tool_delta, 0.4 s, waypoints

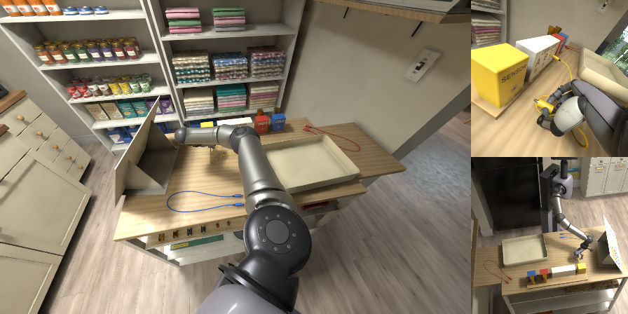R -132 577 587, -8 90 43, 98 0 19, 3, tips 15 27 91, 15 48 91, 5 38 53, -8 36 47. Base. Head -58 49. Camera 1472, 0 75 66, 100 0 0

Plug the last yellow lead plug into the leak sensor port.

R529499520500509500497t501504498i501496498m500500500r500500500 B500500500
